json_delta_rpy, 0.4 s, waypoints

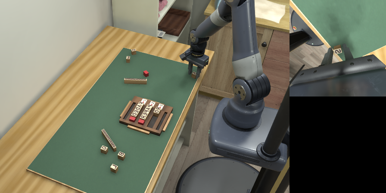R 318 -227 39, 0 0 -100, 93 -36 0, 35. Base. Camera 151 1019 1079, 23 -68 -70, -94 -33 1

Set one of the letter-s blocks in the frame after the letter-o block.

{"arm": {"position": {"x": 0.0, "y": -0.1, "z": 0.1}, "rotation": {"roll": 0.0, "pitch": 0.0, "yaw": 0.1}, "grip": 0.09}}
